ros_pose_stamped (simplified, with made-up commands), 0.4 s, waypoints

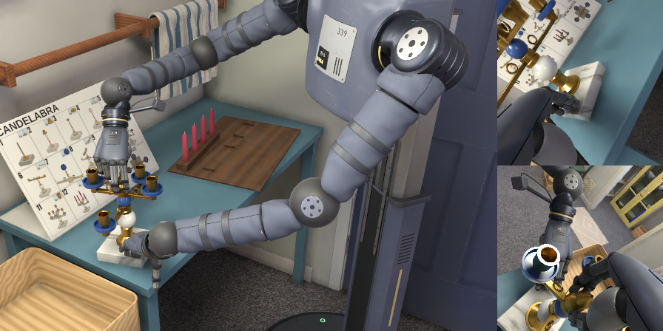R 548 -187 197, 0 0 -100, 37 93 0, 17, tips 11 29 124, 25 60 125, 6 63 125, -10 40 59, -21 39 54. L 533 -67 32, 12 -16 -98, -10 98 -17, 96, tips 15 12 123, 21 -106 124, 4 -106 125, -13 -107 122, -28 -104 102. Base. Camera 735 935 882, -36 -79 -49, -91 40 3
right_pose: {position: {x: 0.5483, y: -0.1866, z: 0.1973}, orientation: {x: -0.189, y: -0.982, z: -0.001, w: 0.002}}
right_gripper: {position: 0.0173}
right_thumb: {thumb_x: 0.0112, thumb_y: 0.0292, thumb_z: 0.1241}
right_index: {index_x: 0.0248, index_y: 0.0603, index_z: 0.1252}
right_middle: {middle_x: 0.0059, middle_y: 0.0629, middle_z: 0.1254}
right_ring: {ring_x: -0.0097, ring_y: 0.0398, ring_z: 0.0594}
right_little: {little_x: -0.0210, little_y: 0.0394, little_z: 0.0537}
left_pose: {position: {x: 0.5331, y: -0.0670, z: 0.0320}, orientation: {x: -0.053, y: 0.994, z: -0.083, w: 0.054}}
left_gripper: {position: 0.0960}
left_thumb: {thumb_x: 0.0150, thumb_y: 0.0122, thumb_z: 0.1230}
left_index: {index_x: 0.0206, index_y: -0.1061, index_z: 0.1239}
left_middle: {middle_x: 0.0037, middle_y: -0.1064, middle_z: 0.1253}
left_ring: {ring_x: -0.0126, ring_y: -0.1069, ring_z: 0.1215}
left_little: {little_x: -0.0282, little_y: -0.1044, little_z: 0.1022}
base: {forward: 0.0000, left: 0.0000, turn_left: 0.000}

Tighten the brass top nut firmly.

right_pose: {position: {x: 0.5501, y: -0.1877, z: 0.1968}, orientation: {x: -0.262, y: -0.965, z: -0.002, w: 0.003}}
right_gripper: {position: 0.0027}
right_thumb: {thumb_x: 0.0209, thumb_y: 0.0498, thumb_z: 0.1170}
right_index: {index_x: 0.0221, index_y: 0.0508, index_z: 0.1219}
right_middle: {middle_x: 0.0056, middle_y: 0.0510, middle_z: 0.1204}
right_ring: {ring_x: -0.0097, ring_y: 0.0412, ring_z: 0.0567}
right_little: {little_x: -0.0210, little_y: 0.0403, little_z: 0.0521}
left_pose: {position: {x: 0.5326, y: -0.0660, z: 0.0280}, orientation: {x: -0.058, y: 0.994, z: -0.076, w: 0.052}}
left_thumb: {thumb_x: 0.0150, thumb_y: 0.0120, thumb_z: 0.1231}
left_index: {index_x: 0.0205, index_y: -0.1060, index_z: 0.1239}
left_middle: {middle_x: 0.0042, middle_y: -0.1026, middle_z: 0.1263}
base: {forward: 0.0000, left: -0.0002, turn_left: 0.000}
